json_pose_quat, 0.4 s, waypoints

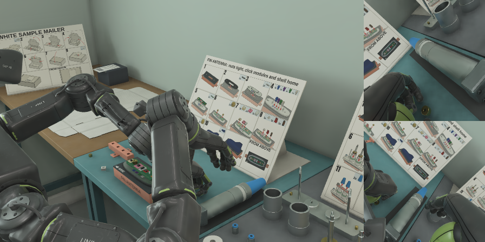R 410 -274 152, 0 1 -100, 98 18 0, 96, tips 15 -12 123, 21 106 124, 4 106 125, -13 107 122, -28 104 102. L 462 -153 2, -1 0 -100, -97 26 0, 17, tips 17 -24 107, 17 -69 108, 6 -43 74, -10 -40 66, -21 -39 59. Base. Camera -93 -928 641, 53 75 -40, 80 -59 -6
{"right": {"position": [0.410, -0.274, 0.152], "rotation": [0.001, -0.641, -0.767, -0.004], "gripper": 0.096, "thumb": [0.015, -0.012, 0.123], "index": [0.021, 0.106, 0.124], "middle": [0.004, 0.106, 0.125], "ring": [-0.013, 0.107, 0.122], "little": [-0.028, 0.104, 0.102]}, "left": {"position": [0.462, -0.153, 0.002], "rotation": [0.003, 0.608, -0.794, 0.000], "gripper": 0.017, "thumb": [0.017, -0.024, 0.107], "index": [0.017, -0.069, 0.108], "middle": [0.006, -0.043, 0.074], "ring": [-0.010, -0.040, 0.066], "little": [-0.021, -0.039, 0.059]}, "base": [0.000, 0.000, 0.000]}

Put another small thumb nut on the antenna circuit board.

{"right": {"position": [0.410, -0.275, 0.152]}, "left": {"rotation": [0.001, 0.608, -0.794, 0.004], "gripper": 0.010, "thumb": [0.017, -0.029, 0.107], "index": [0.017, -0.064, 0.108], "middle": [0.006, -0.043, 0.075]}}
